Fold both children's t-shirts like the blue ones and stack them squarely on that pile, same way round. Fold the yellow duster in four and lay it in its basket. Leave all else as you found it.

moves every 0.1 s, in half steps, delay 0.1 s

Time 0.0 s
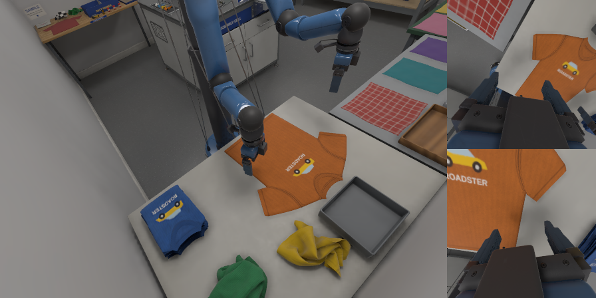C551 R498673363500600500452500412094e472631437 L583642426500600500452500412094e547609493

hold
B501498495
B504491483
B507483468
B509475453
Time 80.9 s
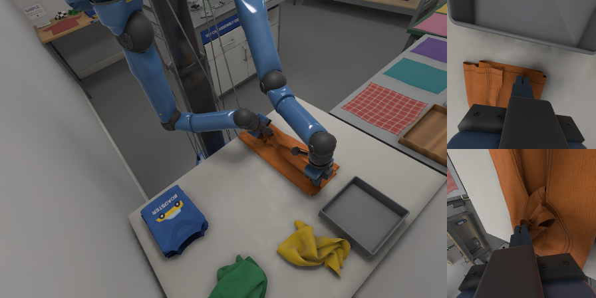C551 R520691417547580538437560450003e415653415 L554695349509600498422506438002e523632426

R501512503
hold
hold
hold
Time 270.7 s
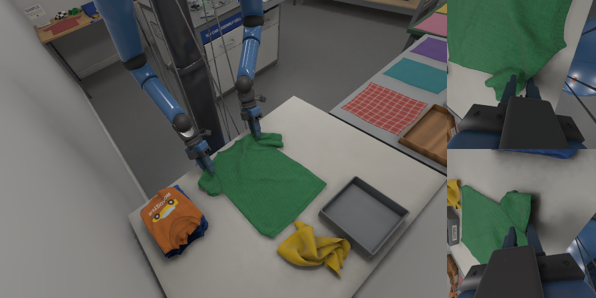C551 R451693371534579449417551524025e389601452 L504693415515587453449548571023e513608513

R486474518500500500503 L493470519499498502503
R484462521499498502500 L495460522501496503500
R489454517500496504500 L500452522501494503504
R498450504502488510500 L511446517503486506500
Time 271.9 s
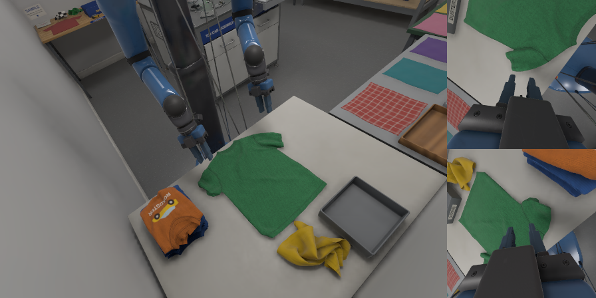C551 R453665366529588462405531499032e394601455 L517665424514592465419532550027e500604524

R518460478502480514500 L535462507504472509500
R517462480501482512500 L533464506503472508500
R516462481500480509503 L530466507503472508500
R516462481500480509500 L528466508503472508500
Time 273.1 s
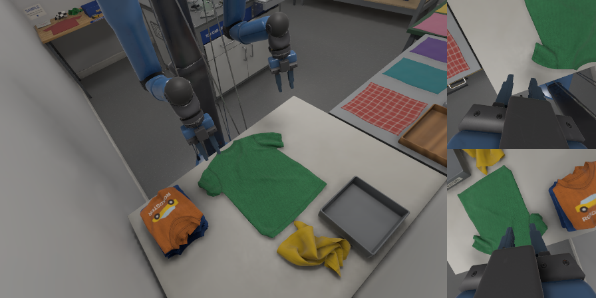C551 R465640353521595475410508456035e409613429 L537642428514597479401512490034e490610505

R516474486500482509500 L522476505503472508500
R515476488501482507500 L521480504503474506500
R514478490501484507500 L517484502502476505500
R513484493499488506500 L512488502502482505500
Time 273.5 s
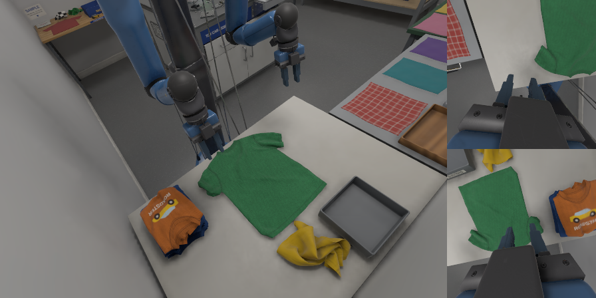C551 R468634350518596478417503444035e415614420 L542636429512598484405507470034e493612497

R509488496500490504500 L510490503501488503500
R504494497 L505494503501492503500
hold
R500500500 L498500499500500500500
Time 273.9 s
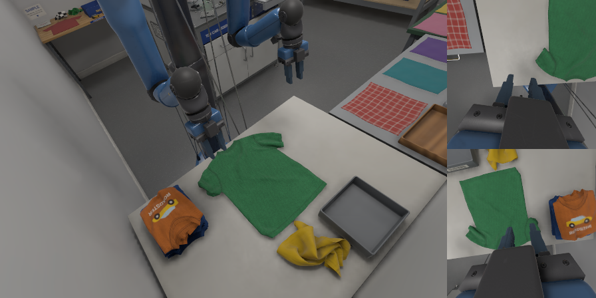C551 R470632348516597480421500438035e419615416 L544634429511598486409504460034e495613493

hold
hold
R500506500 L499506502
R500518500e499518502 L500518500e499516502
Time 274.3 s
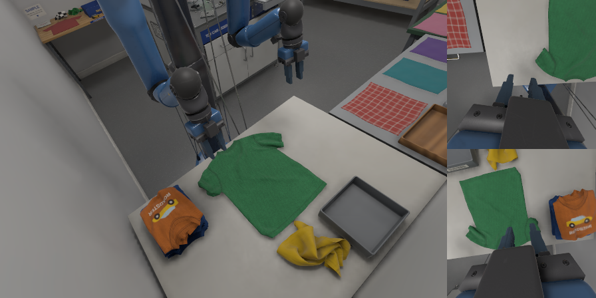C551 R470632348516597480421500438035e419615415 L544634429511598486409504459034e495613493

R499530502e500534500 L500532500e501534498
R500540500e499542502 L500542500e500542500
R501550498e495540504 L500550500e495540504
R500550500e495540504 L500548500e495538504
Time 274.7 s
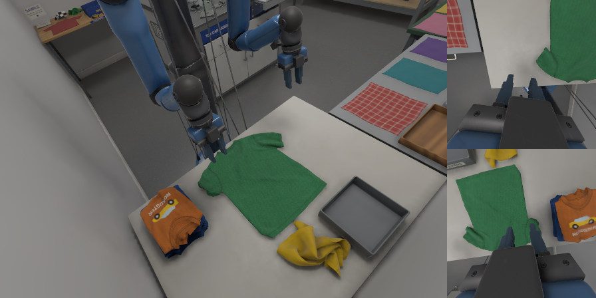C551 R470639348516597479421500438035e418621416 L544641429511598486409504460034e494619494

R499542502e499540502 L500540500e499540502
R500538500e500540500 L500538500e500540500
R500538500e500540500 L500538500e500540500
R500538500e500540500 L500538500e500540500
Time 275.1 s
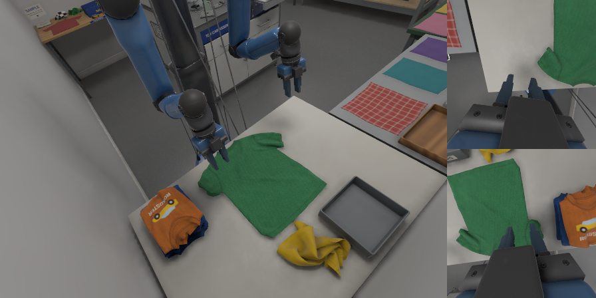C551 R470649348516597480421500438035e418630416 L544651429511598486409504460034e494628495

R500538500e500540500 L500538500e500540500
R500538500e500540500 L500538500e500540500
R500536500e501540498 L500536500e501540498
R500538500e500540500 L500538500e500540500
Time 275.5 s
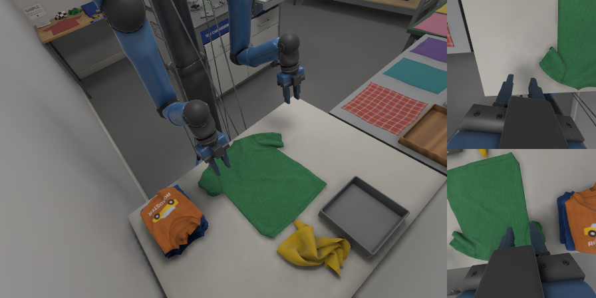C551 R470658348516597480421500438035e418639416 L544660429511598486409504460034e494637495

R500540500e500540500 L500540500e500540500
R500538500e500540500 L500538500e500540500
R500532500e502540496 L500532500e502540496
R500520500e505536496 L500520500e505536494
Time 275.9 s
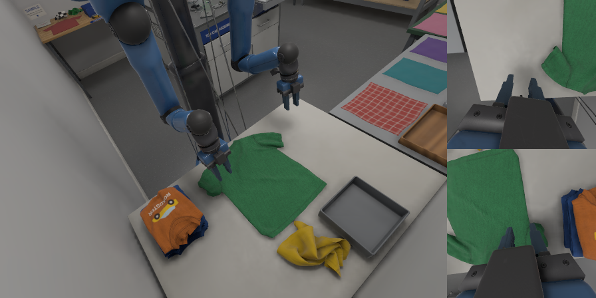C551 R470667348516597480421500438035e418648416 L544669429511598486409504460034e494646494

R500508500 L500508500
hold
hold
hold
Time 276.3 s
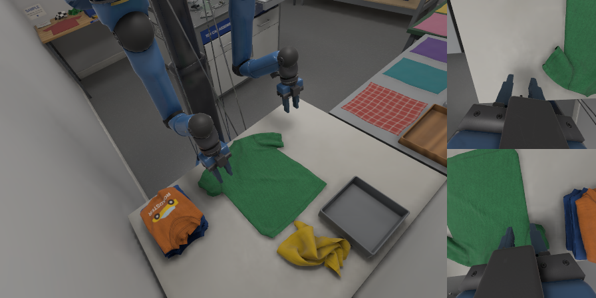C551 R471669348516597480421500438035e419652415 L544672429511598486409504460034e495651493

hold
R518500500 L498500499
R540500501501500503500 L497500496502498501500
R562502503 L494502495501496503500
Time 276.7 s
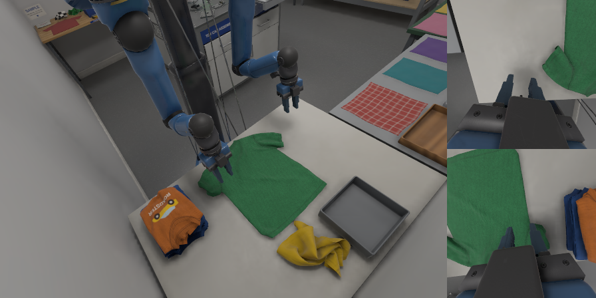C551 R472669348516597480421500438035e419652415 L544672429511598486409504460034e495650494

R575502503501500503500 L493504492500494504500
R584502503503500504500 L493506492502494505500
R586502504 L491508491503494504500
R586504504504500502500 L489508490501494503500
